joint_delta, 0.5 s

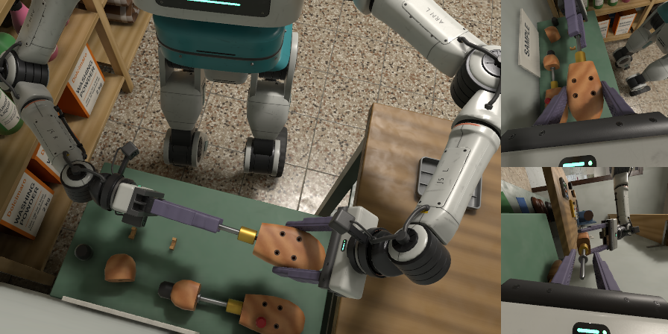R joints 36 33 -48 95 -52 37 -151, 501 45 147, 20 98 0, 28 -6 96, 39. L joints 98 44 -98 71 -49 81 -78, 529 182 144, -13 -57 -81, -98 20 1, 73. Torso joints 304. Base. Camera 689 103 907, -37 0 -93, -10 99 4

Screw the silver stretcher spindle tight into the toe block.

R498502499505497492502461 L500501501500502500499490 B500500500
